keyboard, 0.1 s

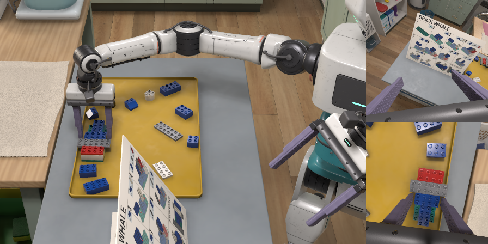R -248 1142 1371, 0 100 0, -100 0 2, 73. L 228 861 860, -64 76 -7, -45 -30 84, 128. Base. Camera 1185, 0 62 78, 100 -1 0

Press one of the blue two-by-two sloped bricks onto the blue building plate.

R> z5
